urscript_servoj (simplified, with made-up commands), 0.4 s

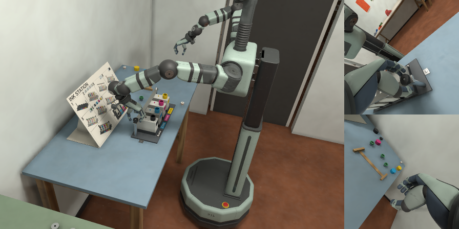R joints 170 62 4 125 40 8 -46, 450 -356 1012, 0 -1 -100, 100 0 0, 30, tips 12 18 104, 18 60 105, 3 61 105, -11 61 102. L joints 107 22 -7 49 -45 -94 -140, 491 360 937, 0 0 -100, 95 30 1, 39, tips 12 -14 105, 21 -65 105, 6 -66 105, -8 -34 52. Torso joints 758. Base. Camera 38 1474 1864, 18 -78 -59, -96 -28 7
right: servoj([2.9607, 1.0757, 0.0612, 2.1804, 0.7017, 0.1407, -0.7976])
right: rq_move(159)
right: set_thumb([0.012, 0.018, 0.104])
right: set_index([0.018, 0.060, 0.105])
right: set_middle([0.003, 0.061, 0.105])
right: set_ring([-0.011, 0.061, 0.102])
left: servoj([1.8674, 0.3836, -0.1221, 0.8552, -0.7772, -1.6464, -2.4491])
left: rq_move(132)
left: set_thumb([0.012, -0.014, 0.105])
left: set_index([0.021, -0.065, 0.105])
left: set_middle([0.006, -0.066, 0.105])
left: set_ring([-0.008, -0.034, 0.052])
set_torso([0.758])
set_base([0.000, 0.000, 0.0000])

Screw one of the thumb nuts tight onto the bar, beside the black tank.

right: set_thumb([0.013, 0.017, 0.104])
right: set_middle([0.003, 0.060, 0.105])
left: servoj([2.0418, 0.6414, 0.0211, 1.1344, -0.4602, -1.2971, -1.9999])
left: set_thumb([0.012, -0.014, 0.104])
left: set_index([0.020, -0.065, 0.105])
left: set_middle([0.006, -0.065, 0.105])
left: set_ring([-0.008, -0.034, 0.055])
set_base([0.000, 0.000, -0.0001])
